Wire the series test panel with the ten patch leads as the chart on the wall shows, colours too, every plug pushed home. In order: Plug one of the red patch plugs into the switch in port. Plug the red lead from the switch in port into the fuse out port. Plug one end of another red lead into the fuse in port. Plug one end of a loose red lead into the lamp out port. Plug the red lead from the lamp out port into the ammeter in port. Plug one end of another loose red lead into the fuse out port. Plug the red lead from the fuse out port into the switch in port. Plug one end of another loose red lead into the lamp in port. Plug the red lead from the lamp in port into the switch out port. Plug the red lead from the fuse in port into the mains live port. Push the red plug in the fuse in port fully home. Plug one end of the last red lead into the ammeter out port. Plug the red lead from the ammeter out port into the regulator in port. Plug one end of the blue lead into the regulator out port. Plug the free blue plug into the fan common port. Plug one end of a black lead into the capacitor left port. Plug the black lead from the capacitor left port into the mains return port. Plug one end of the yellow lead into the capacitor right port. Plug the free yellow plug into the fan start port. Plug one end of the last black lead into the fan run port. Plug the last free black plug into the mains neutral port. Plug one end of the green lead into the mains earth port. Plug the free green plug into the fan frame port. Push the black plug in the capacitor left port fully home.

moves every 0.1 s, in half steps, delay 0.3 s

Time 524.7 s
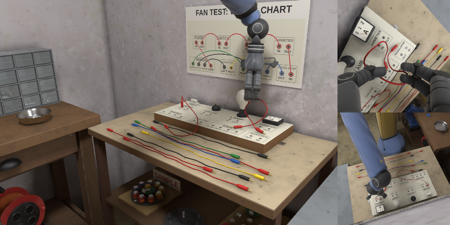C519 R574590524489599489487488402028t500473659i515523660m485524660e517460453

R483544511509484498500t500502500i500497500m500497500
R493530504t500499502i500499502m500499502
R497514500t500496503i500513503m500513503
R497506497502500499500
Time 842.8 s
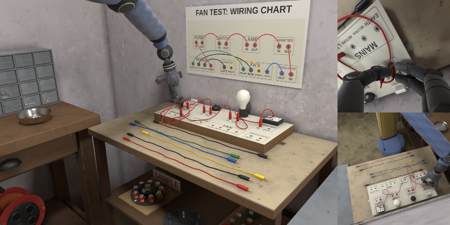C519 R511612605523597505480500598003t500486659i515510660m485514660e464486502

Rt500509494i500492495m500490496
Rt500515490i500488493m500486493
Ri500489494m500487493
Rt500511493i500489494m500487493
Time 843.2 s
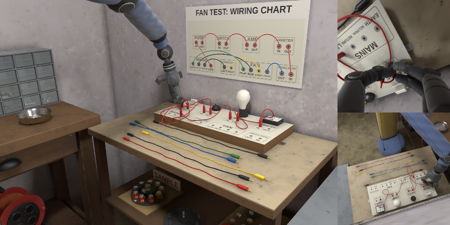C519 R511612605523597505480500598000t500490657i515506659m485514660e464486502

Ri500488494
R498498491
R496500493t500510494m500488494
R496504493
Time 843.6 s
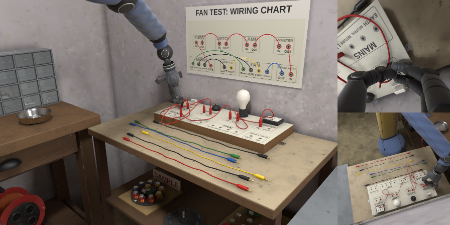C519 R510612605523597505480500598000t500497654i515504658m485510659e463486502

R498506491t500508495i500489495m500490495
R497506490t500506497i500490496m500492497
R498506488t500510493i500487493m500489494
hold
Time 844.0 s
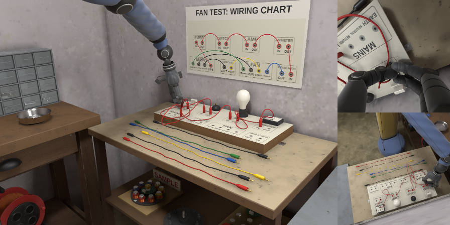C519 R510612606523597505480500598000t500497655i515504658m485508658e461488503

Ri500486493m500489494
hold
hold
R498498488
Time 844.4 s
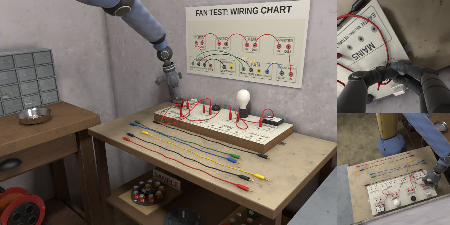C519 R510613606523597505480500598000t500497655i515504659m485508658e460488503

R498496488i500487493
Rt500502497i500495496m500496497
Rt500488502i500510500m500508500
Rt500478503i500515500m500513501
Rt500481504i500520502m500515502
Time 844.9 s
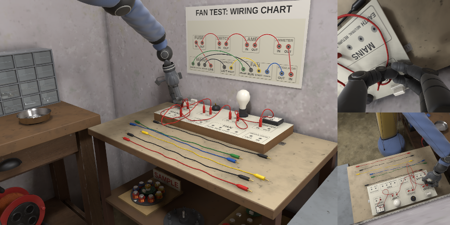C519 R510613606523597505480500598000t500497655i515504659m485508658e461488503

Rt500485502i500516502m500516502
Rt500493501m500509501
Rm500503500
hold
